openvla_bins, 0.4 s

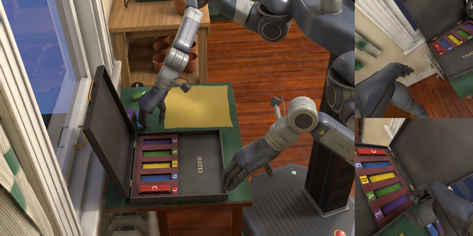R -79 19 1529, 6 76 65, -85 39 -37, 29, tips 15 25 124, 24 68 125, 7 69 125, -10 40 66, -21 39 60. L 187 153 1158, 6 75 66, 99 -14 8, 96, tips 15 12 123, 21 -106 124, 4 -106 125, -13 -107 122, -28 -104 102. Base. Camera 1092, -6 -75 -66

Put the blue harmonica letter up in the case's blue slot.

96 94 170 132 170 166 77 128 128 128 128 128 128 128 128 128 128 128 128 128 128 128 128 128 128 128 128 128 255 128 128 128 128 128 128 128 128 128 128 128 128 128 128 128 128 128 128
